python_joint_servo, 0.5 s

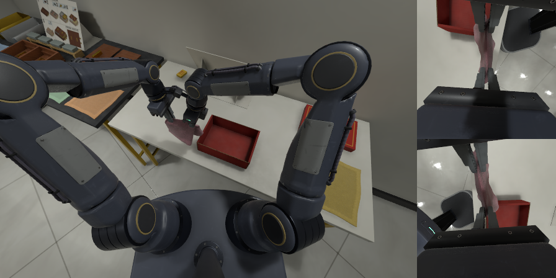R joints -15 44 30 96 -39 54 -6, 432 67 229, 7 17 -98, 94 -35 1, 7. L joints 7 29 17 98 -20 60 -90, 458 158 229, -6 -18 -98, -94 35 -1, 7. Torso joints 560. Base. Head 0 60. Camera 40 1 777, 50 0 -87, 0 -100 0
right.servo_j([-0.257, 0.775, 0.529, 1.669, -0.688, 0.950, -0.105])
right.gripper.move(0.007)
left.servo_j([0.119, 0.514, 0.302, 1.719, -0.355, 1.040, -1.566])
left.gripper.move(0.007)
torso.move(0.560)
base.move(0.000, 0.000, 0.000)
head.move(0.000, 1.045)

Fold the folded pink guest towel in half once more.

right.servo_j([-0.271, 0.795, 0.530, 1.650, -0.684, 0.952, -0.103])
right.gripper.move(0.006)
left.servo_j([0.134, 0.512, 0.294, 1.715, -0.355, 1.048, -1.577])
left.gripper.move(0.006)
head.move(0.000, 1.044)
